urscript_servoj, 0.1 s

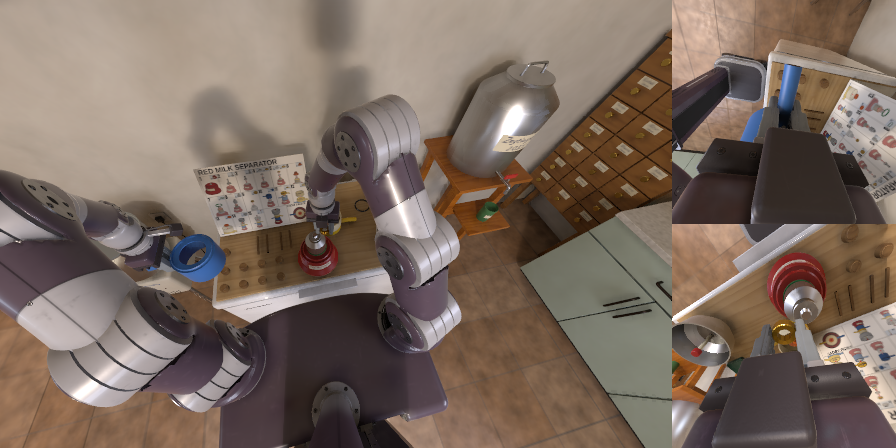R joints -21 28 6 117 0 29 -142, 391 -60 253, 0 0 -100, 28 96 0, 33. L joints 35 10 30 102 0 38 56, 350 390 289, 0 0 -100, 100 1 0, 18. Torso joints 873. Base. Camera 10 -13 885, 52 -12 -84, -22 -98 0
servoj([-0.3707, 0.4948, 0.1062, 2.0390, -0.0034, 0.5029, -2.4820]) # right
rq_move(166) # right
servoj([0.6055, 0.1702, 0.5193, 1.7814, 0.0019, 0.6642, 0.9691]) # left
rq_move(206) # left
set_torso([0.873])
set_base([0.000, 0.000, 0.0000])

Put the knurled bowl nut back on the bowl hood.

servoj([-0.4266, 0.5520, 0.0968, 1.9596, 0.0102, 0.5392, -2.7223]) # right
rq_move(192) # right
servoj([0.6067, 0.1715, 0.5180, 1.7796, 0.0058, 0.6679, 0.9649]) # left
rq_move(255) # left
set_base([0.000, 0.000, -0.0002])
